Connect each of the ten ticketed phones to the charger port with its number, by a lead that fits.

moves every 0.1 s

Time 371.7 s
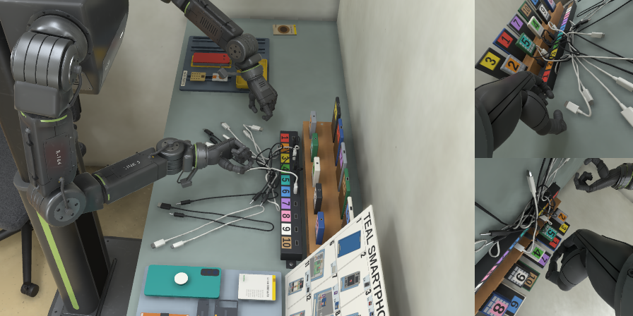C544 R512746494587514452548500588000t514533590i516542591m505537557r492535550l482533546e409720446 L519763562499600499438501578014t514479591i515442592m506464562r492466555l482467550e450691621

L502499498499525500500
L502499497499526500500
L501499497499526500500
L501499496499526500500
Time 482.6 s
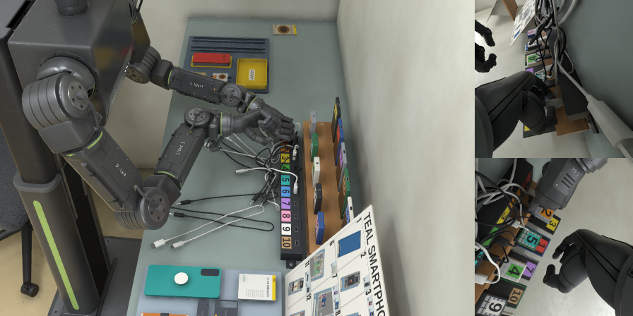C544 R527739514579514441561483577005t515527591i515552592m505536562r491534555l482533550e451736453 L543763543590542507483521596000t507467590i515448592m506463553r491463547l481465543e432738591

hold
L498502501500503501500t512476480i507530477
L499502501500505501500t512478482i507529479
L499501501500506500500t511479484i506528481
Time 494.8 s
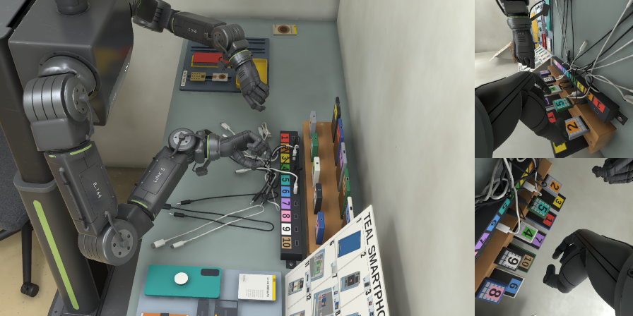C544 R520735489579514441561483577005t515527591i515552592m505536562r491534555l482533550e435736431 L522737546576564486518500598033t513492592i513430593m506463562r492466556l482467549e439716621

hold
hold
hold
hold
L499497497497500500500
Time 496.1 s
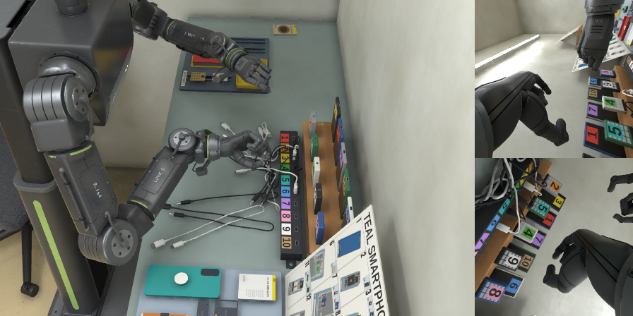C544 R520735489579514441561483577005t515527591i515552592m505536562r491534555l482533550e436736432 L524716533580542456504569572033t513492592i513430593m506463562r492466556l482467549e436720618

L530485524448465524500e491516484
L532511535453460533500e490517482
L526541539461458542500e489517482
L513565537469460550500e490515483
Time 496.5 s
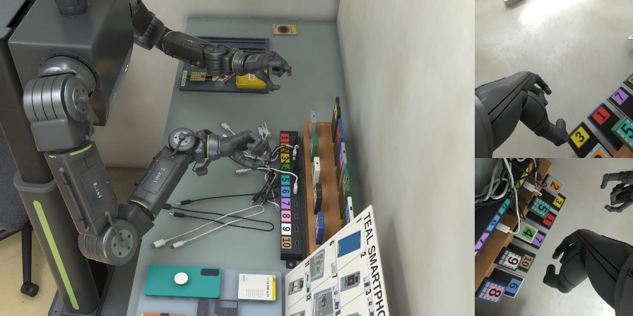C544 R520735489579514441561483577005t515527591i515552592m505536562r491534555l482533550e436736432 L534720544580551468453586520033t513492592i513430593m506463562r492466556l482467550e434725614

L497580530476465556500e491514484
L481583521482471558500e492512484
L469576512486478556500e494511485
L462562505489485550500e495509487
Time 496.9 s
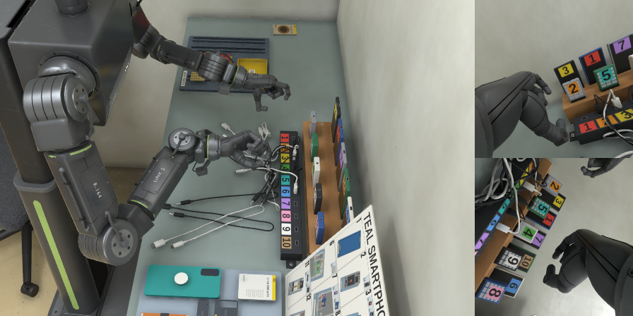C544 R520735489579514441561483577005t515527591i515552592m505536562r491534555l482533550e436736432 L528747551545585473411542482033t513492592i513430593m506463562r492466556l482467550e430729609

L461545499491490543500e497508489
L465530497493494534500e499506491
R499499499 L473518496495497525500e501504493
L483509497497499516500e501503496
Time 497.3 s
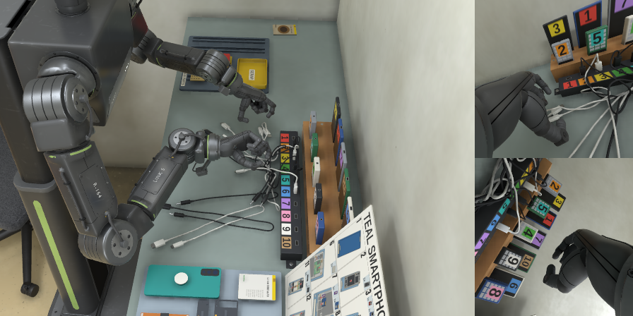C544 R520735489579514441561483577005t515527591i515552592m505536562r491534555l482533550e436736432 L516758550513594467404505473033t513492592i513430593m506463562r492466556l482467550e429731605

L491504498
hold
hold
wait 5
L499503500500500502500
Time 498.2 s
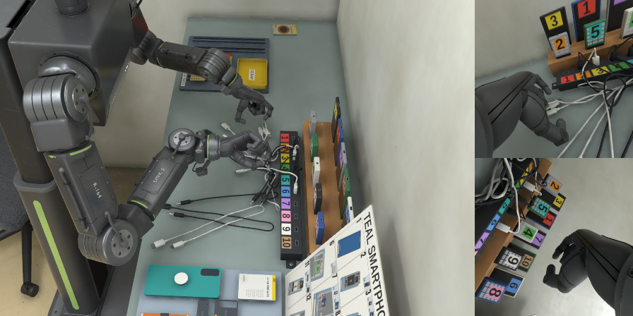C544 R520735489579514441561483577005t515527591i515552592m505536562r491534555l482533550e435736431 L515759550509594467404500473033t513492592i513430593m506463562r492466556l482467550e429732605

L499507500499500505500
L499513499498500508500
L499517498497500511500
L499520498497500511500
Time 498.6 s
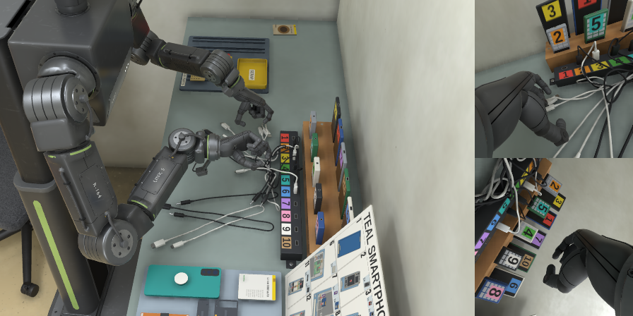C544 R520735489579514441561483577005t515527591i515552592m505536562r491534555l482533550e436736431 L515762550502594465404492473033t513492592i513430593m506463562r492466556l482467550e431732604

L499521498497500510500
L499520498498500507500
L499518498499500505500
L499514499
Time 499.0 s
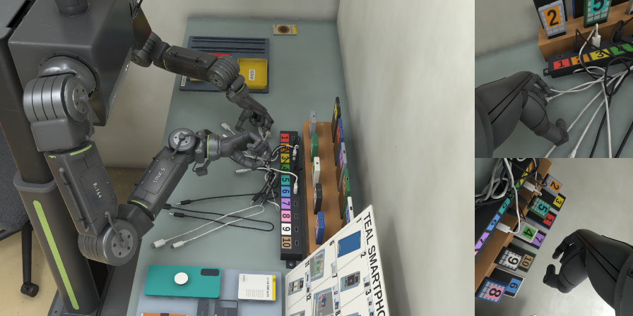C544 R520735489579514441561483577005t515527591i515552592m505536562r491534555l482533550e435736431 L514769549493592462405483474033t513492592i513430593m506463562r492466556l482467550e433733603

L499511500
L498506503
L496503505
L494502508
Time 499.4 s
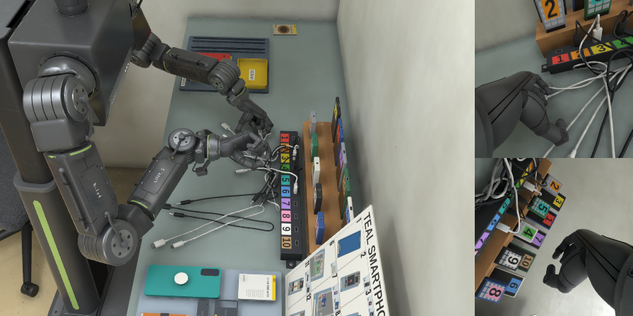C544 R520735489579514441561483577005t515527591i515552592m505536562r491534555l482533550e435736431 L514772550492592462405481474033t513492592i513430593m506463562r492466556l482467550e432733603

L494501510i500499500
L493501510
L493501509
L492500506
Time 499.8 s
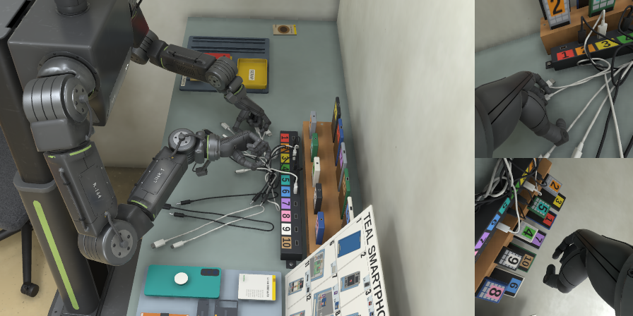C544 R520735489579514441561483577005t515527591i515552592m505536562r491534555l482533550e435736431 L513772553492592462405482474033t513492592i513429593m506463562r492466556l482467550e430731605

L490500503i499500500
L488500500
L487500498i499500500
L486500497
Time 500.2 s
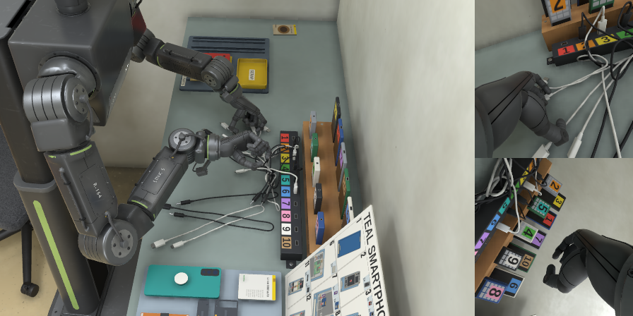C544 R520735489579514441561483577005t515527591i515552592m505536562r491534555l482533550e436736431 L509772553492592462405481474033t513492592i513429592m506463562r492466556l482467550e427731606

L486500496i499500500
L486500496
L487499496t500498499
L490495497t500497500i500504500r500500499
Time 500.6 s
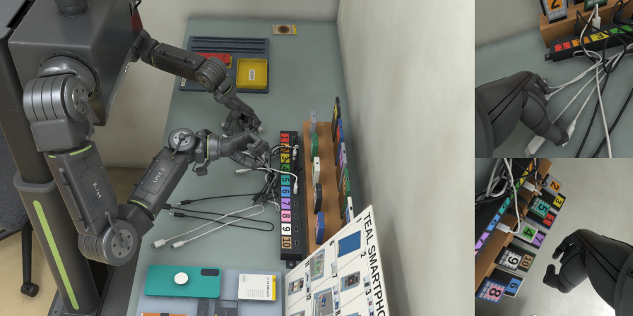C544 R520735489579514441561483577005t515527591i515552592m505536562r491534555l482533550e436736431 L505772552492592462405481474033t513492592i512429592m506463562r492466556l482467550e424731606

L495491499t500495500i501506499m500500498r500500497l500500498
L501485501500500499500t500495500m500500497
L506484504500499498500l500500498
L511486508500497496500t501495498i501505498m500500497r500500498l500500498
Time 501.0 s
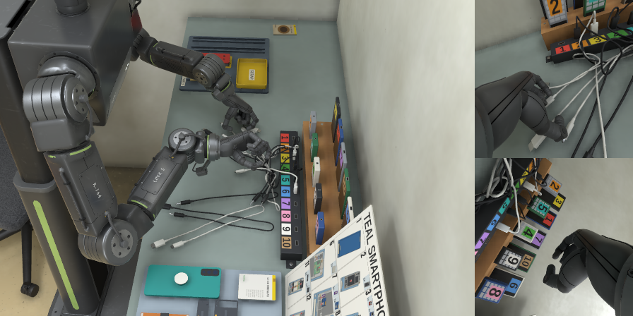C544 R520735489579514441561483577005t515527591i515552592m505536562r491534555l482533550e436736431 L505769552493592462405482473025t513487591i513435591m506463559r492466553l482467548e424730607

L517491513500495494500t501496499i501505500m500500503r500500502l500501502
L524495519501492490500r500500503e502499502
L529497524501490488500i500504501e501500500
L530498525501490487500t500499500e500501498
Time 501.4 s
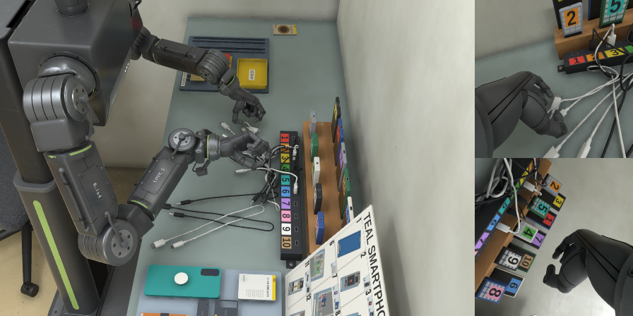C544 R520735489579514441561483577005t515527591i515552592m505536562r491534555l482533550e436736431 L512766558504593463406490466019t514483590i514440591m506463562r492466555l482468549e424730608

L527499523501491489500t500498500
L518499515501494492500t500499500
Lt501497499i501504499m500500499r500500499
Lt501500500i500501500m500501500r499500500
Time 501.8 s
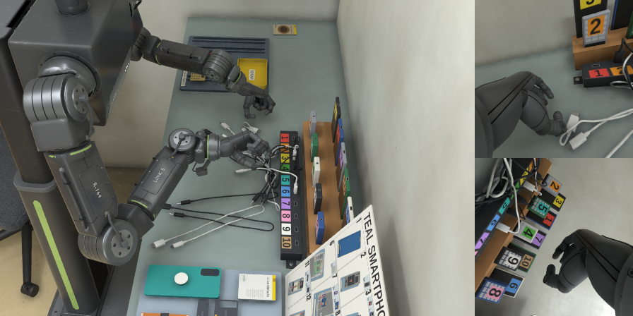C544 R520735489579514441561483577005t515527591i515552592m505536562r491534555l482533550e435736431 L520766564516592464409500459015t514481590i514443591m506463562r492466556l482468550e424730607

Lt500497499i500502499r500500499
L499500500t500499501i500498501r500500501
hold
Li500498501
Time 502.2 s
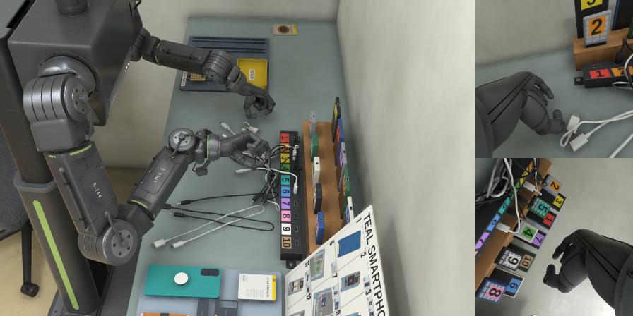C544 R520735489579514441561483577005t515527591i515552592m505536562r491534555l482533550e435736431 L520766564516592464409500459013t514479590i514443591m506464562r492466555l482468550e424730606

hold
L499499498501500500500t500502500i500498500
L499499496504499499500
L499499493507498497500t499505500i499495500r500500499
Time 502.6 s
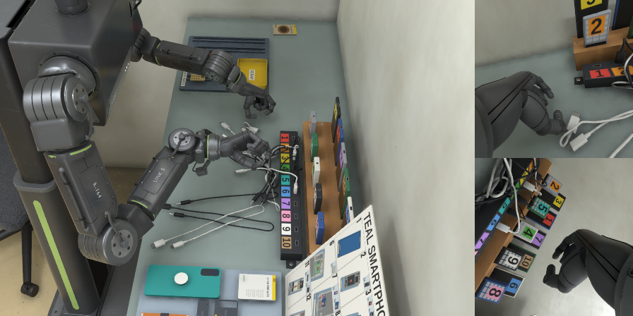C544 R520735489579514441561483577005t515527591i515552592m505536562r491534555l482533550e435736431 L520766564517592466409501459015t514480591i514441592m506464562r492466556l482468550e424731606

L499499489511497495500t499505500
L499499486514496494500i499496500
L499500484516496493500t499506500i499495500
L498501484516496494500t500504500
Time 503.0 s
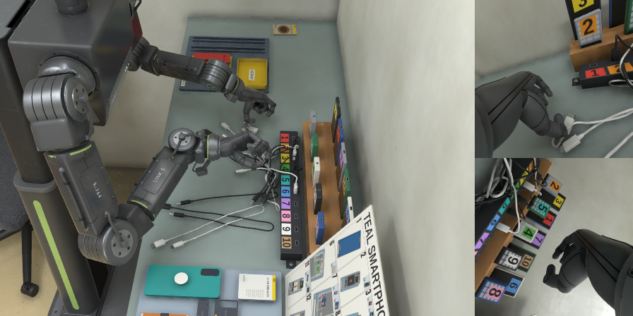C544 R520735489579514441561483577005t515527591i515552592m505536562r491534555l482533550e436736431 L520766561522595477411510456022t513485591i513436592m506464562r492466555l482468550e424735599

L498504486514496494500t500506501i500494500
L498507489511497496500i500496500
L499512493507498497500i500497501
L499513496504499498500
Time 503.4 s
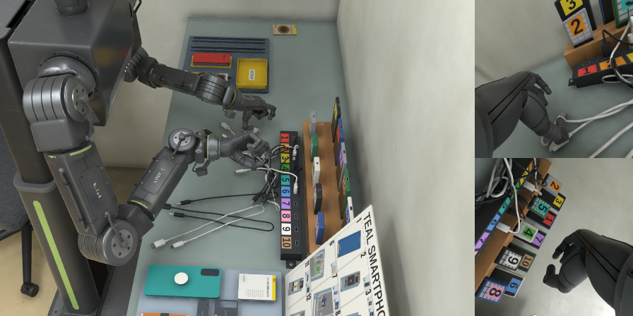C544 R520735489579514441561483577005t515527591i515552592m505536562r491534555l482533550e436736431 L520769557529596494414523455031t513491592i513430592m506464562r492466555l482468550e424738592

L499513498
L498510501
L497506503
L496503506t499501500
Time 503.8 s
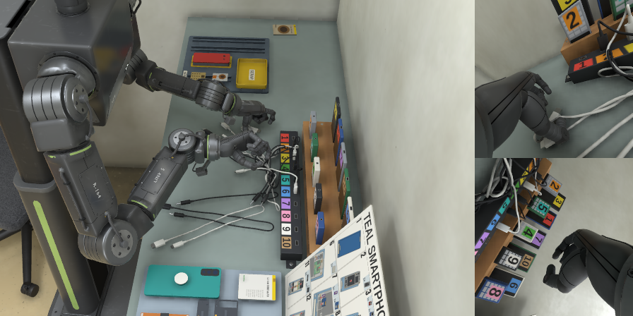C544 R520735489579514441561483577005t515527591i515552592m505536562r491534555l482533550e435736431 L520772557530595495414524455031t514491591i513430593m506464562r492466555l482468550e423738591

R499500500 L497503507
L500502509
L503502509t495502501
L505502509t494502501
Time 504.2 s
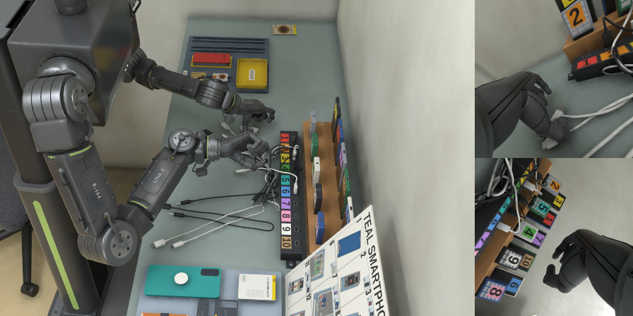C544 R520735489579514441561483577005t515527591i515552592m505536562r491534555l482533550e435736431 L520772559529596495414524455032t516491591i513430593m506464562r492466555l482468550e422738592

L507502508t494501501
L508502507t494500500
L509502506e509499505
L510502505t495499500
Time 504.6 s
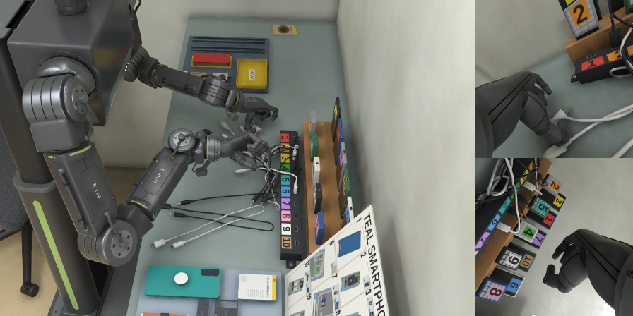C544 R520735489579514441561483577005t515527591i515552592m505536562r491534555l482533550e435736431 L522772561529596495414524455034t514494592i513430593m506464562r492466555l482468550e425738593

L510501504
L508498502t500498499i500501499
L504493501
L500487500t502498500i500501500
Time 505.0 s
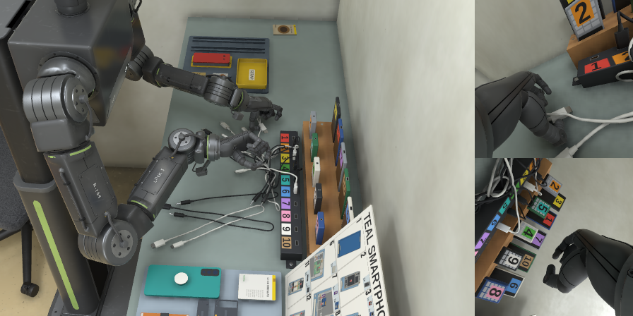C544 R520735489579514441561483577005t515527591i515552592m505536562r491534555l482533550e436736431 L525772562529596495414524455032t511492591i513430592m506464562r492466555l482468550e427738593

L496481499499500500500t502496500i500504500m500500499r500500499
L494481500497499501500t502498499i500502499m500499500r500500501
L492485502495498501500t501499500i500500499r500500501
L491490505492496502500t501496499i501503499m500500499r500500499l500499499
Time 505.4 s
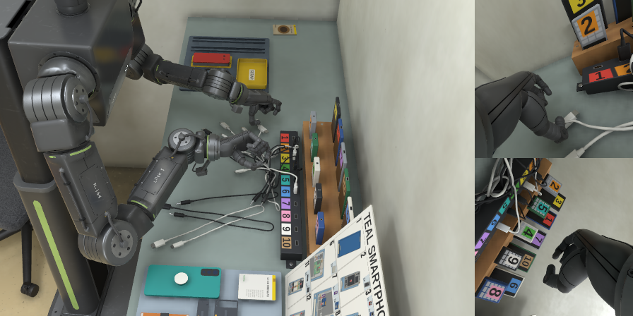C544 R520735489579514441561483577005t515527591i515552592m505536562r491534555l482533550e435736431 L524766562529596493414522454028t513489591i513433591m506463562r492466556l482468550e427737594

L489494507489495502500i500502500m500500501r500500499l500500501
L486496510486494503500t500497499i500503499m499500500l501500500
L484497512483493504500t500499500i500502500m500500501r500500501l500500501
L483498512482492504500t500497500i500505500e482493511
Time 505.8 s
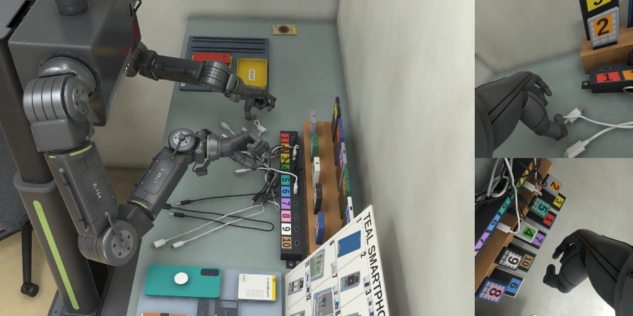C544 R520735489579514441561483577005t515527591i515552592m505536562r491534555l482533550e435736431 L521765564527595483416514447024t513486590i513435591m505463562r492466555l482467550e422736596

L485498511484493504500
L488499508488495503500i501505500
Lt501498500
Lt501498500
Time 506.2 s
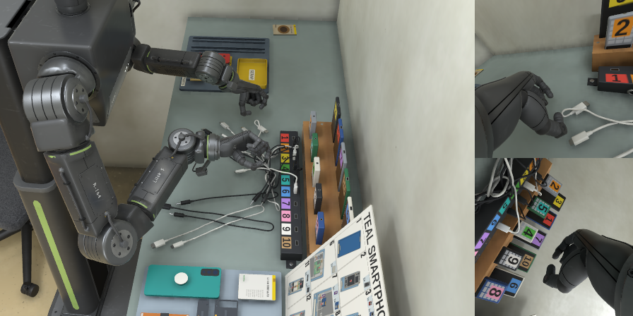C544 R520735489579514441561483577005t515527591i515552592m505536562r491534555l482533550e435736431 L516765567525591468420501440018t513483590i514441591m506463563r492466556l482467550e418734599

Lt501497500
Lt500499500i500502500m500500499
Li500500501m499500500
L499499499500499500500t500499500i500501500
L502501496498498502500
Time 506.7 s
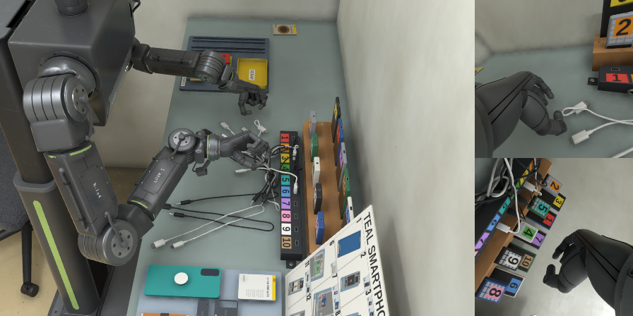C544 R520735489579514441561483577005t515527591i515552592m505536562r491534555l482533550e435736431 L516765567525591468421500439015t514480590i514442592m505463562r492466556l482467550e418734599

L504503491496496505500t500498499i500503499r500500499
L507506485493495508500t500498500i500501500r499500500
L509509482491494510500t500498500i500502500m501500500r500500499
L509512482492494510500i500500501r500500501
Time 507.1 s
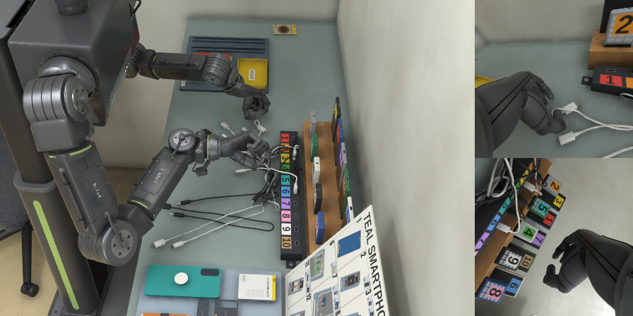C544 R520735489579514441561483577005t515527591i515552592m505536562r491534555l482533550e435736431 L518767563519590462425488435012t514478590i514444591m505463562r491466555l482467550e422737595

L507516485493495508500i500502500r501500500
L504516490496497505500i500499500
L501515495498498503500
L500512498499499501500i500499500
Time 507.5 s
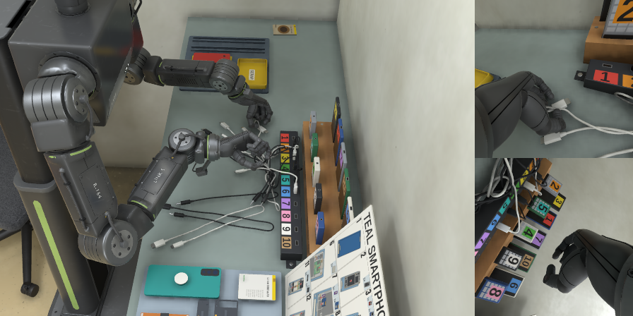C544 R520735489579514441561483577005t515527591i515552592m505536562r491534555l482533550e435736431 L520772559515590458428480433011t514477590i514443591m506463562r492466555l482467550e426739590

L499510500r499500500
hold
hold
hold
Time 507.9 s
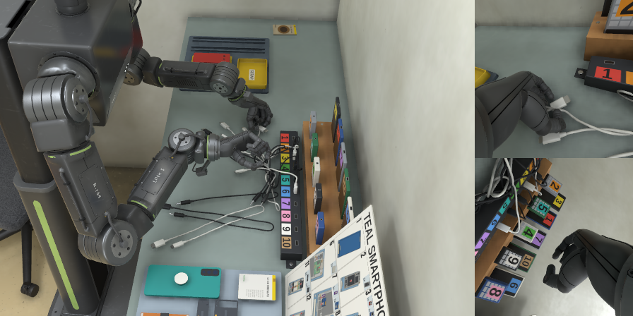C544 R520735489579514441561483577005t515527591i515552592m505536562r491534555l482533550e435736431 L520774560515589458429480433011t514477590i515444591m506464562r491466555l482467550e426739590

Lt501497500i500502500
Lt500495500i500504500
hold
Lt500497500i500504501
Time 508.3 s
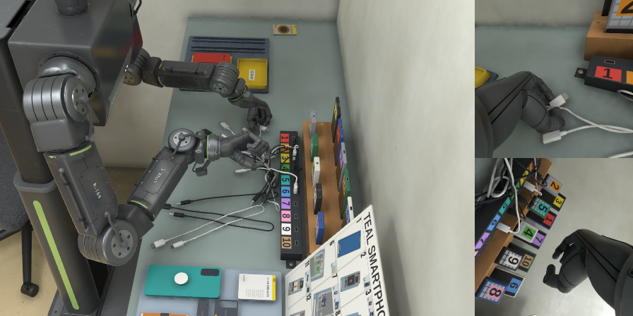C544 R520735489579514441561483577005t515527591i515552592m505536562r491534555l482533550e435736431 L520774560515589458429480433006t515474591i515447591m506463562r491466555l482467550e426739590

Lt500498500i500504501
Li500499501
Lt500497500i500498500
hold
